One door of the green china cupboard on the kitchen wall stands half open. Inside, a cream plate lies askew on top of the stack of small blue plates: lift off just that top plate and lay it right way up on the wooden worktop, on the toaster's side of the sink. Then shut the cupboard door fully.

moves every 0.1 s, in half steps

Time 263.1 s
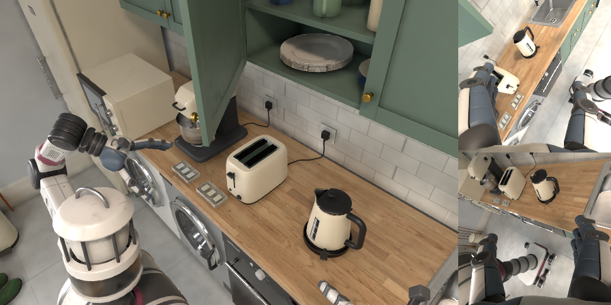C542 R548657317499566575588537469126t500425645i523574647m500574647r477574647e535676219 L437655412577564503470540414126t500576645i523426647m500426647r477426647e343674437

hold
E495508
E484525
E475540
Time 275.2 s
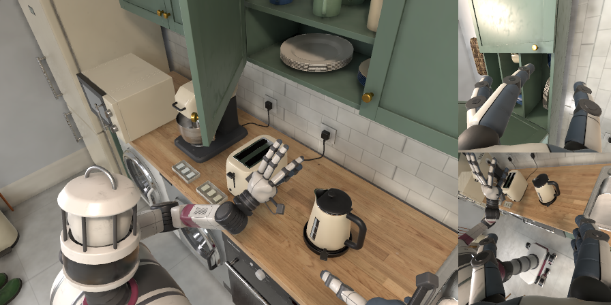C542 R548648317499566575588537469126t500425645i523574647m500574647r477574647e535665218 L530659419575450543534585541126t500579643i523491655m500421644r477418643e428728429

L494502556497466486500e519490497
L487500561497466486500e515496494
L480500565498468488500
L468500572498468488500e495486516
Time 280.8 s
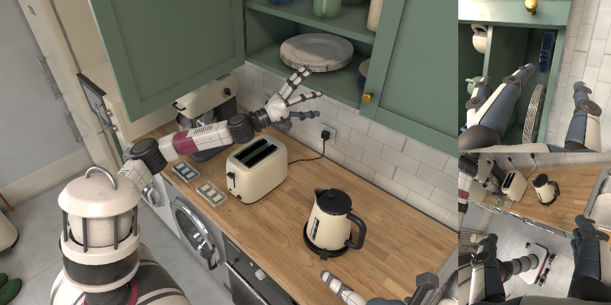C542 R548648317499566575588537469126t500425645i523574647m500574647r477574647e535666218 L550638466593474527525596508126t500579643i523491655m500421644r477418643e422676451

L538490503499504503500
L520496503
hold
hold
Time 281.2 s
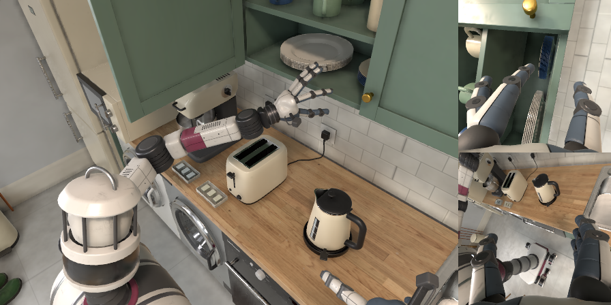C542 R548648317499566575588537469126t500425645i523574647m500574647r477574647e535666218 L558636466594475524524597507126t500579643i523491655m500421644r477418643e427673449

hold
L514504492498494505500
L533512485496484509500
L558518480495476512500
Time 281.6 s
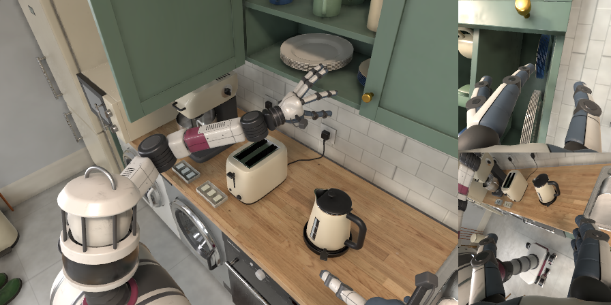C542 R548648317499566575588537469126t500425645i523574647m500574647r477574647e535666218 L562638464593480532519598506126t500579643i523491655m500421644r477418643e430671447

L576524482494472514500e585482452
L588524491495472512500e606486434
L592522503496476509500e609490419
L578516515497484504500
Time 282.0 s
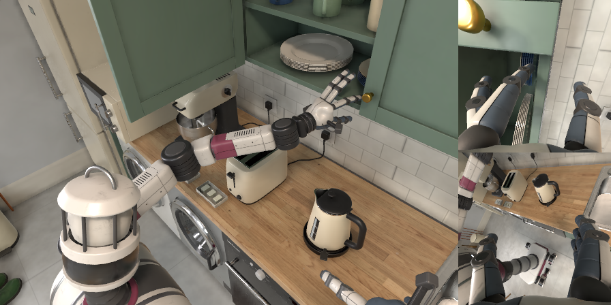C542 R548648317499566575588537469126t500425645i523574647m500574647r477574647e535665218 L581643464587488548510599506126t500579643i523491655m500421644r477418643e450668434

L559510521
L538504520500498500500
L526502518
L515502510
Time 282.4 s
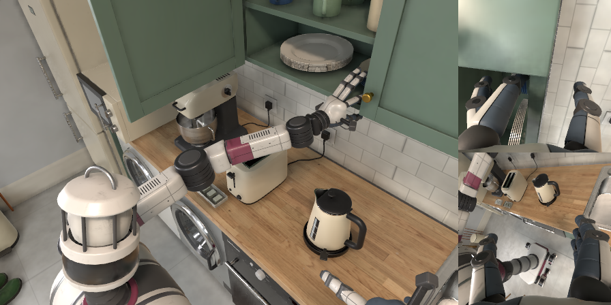C542 R548648317499566575588537469126t500425645i523574647m500574647r477574647e535665218 L589644468586488550510599506126t500579643i523491655m500421644r477418643e462666421

hold
hold
hold
hold
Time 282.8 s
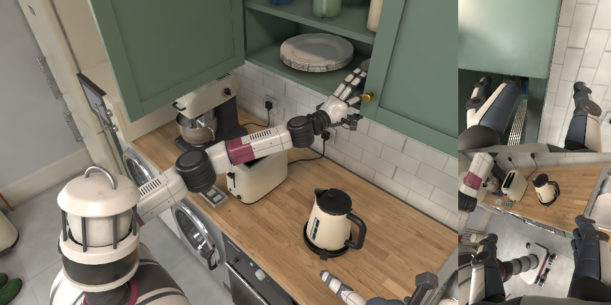C542 R548648317499566575588537469126t500425645i523574647m500574647r477574647e535665218 L589644468586488550510599506126t500579643i523491655m500421644r477418643e463666420

L506502503
L510502506
L512502505500498500500
L509500504
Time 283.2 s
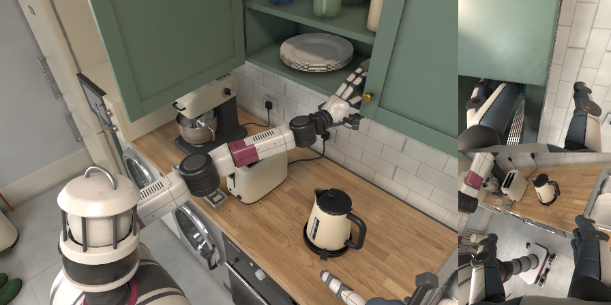C542 R548648317499566575588537469126t500425645i523574647m500574647r477574647e535665218 L591644469585488551510599506126t500579643i523490656m500421644r477418643e466665415

L505500502
hold
hold
L500498500502500499500
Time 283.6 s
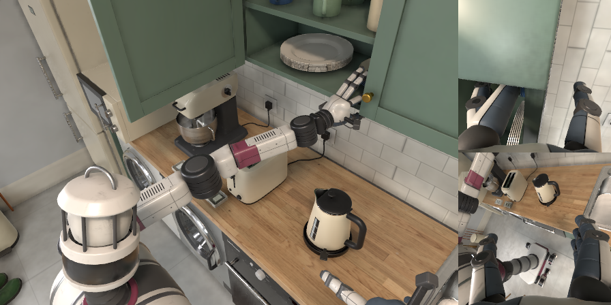C542 R548648317499566575588537469126t500425645i523574647m500574647r477574647e535665218 L591644469585488551510599506126t500578643i523490655m500421644r477418643e468665413

L502494499
L500490500
L500488500
L500488500
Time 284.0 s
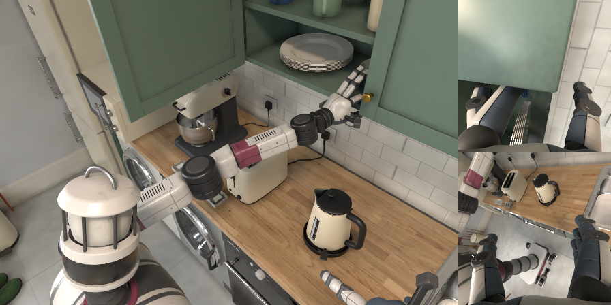C542 R548648317499566575588537469126t500425645i523574647m500574647r477574647e535665218 L591642469585487551511599507126t500578643i523495654m500421644r477418643e468664411

L500488500
hold
hold
hold
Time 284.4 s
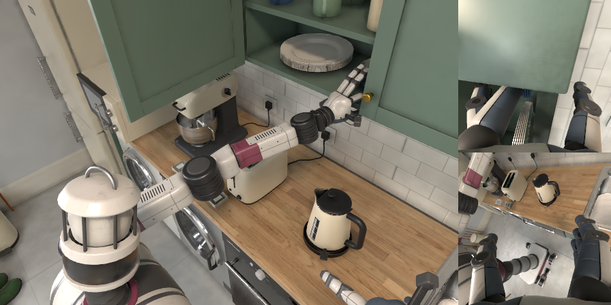C542 R548648317499566575588537469126t500425645i523574647m500574647r477574647e535665218 L591641469585488551511599507126t500579643i523498653m500421644r477418643e469663409

L498494501502500495500
L500492500504500491500t500501500
L500492500502500492500
L497490499502500495500
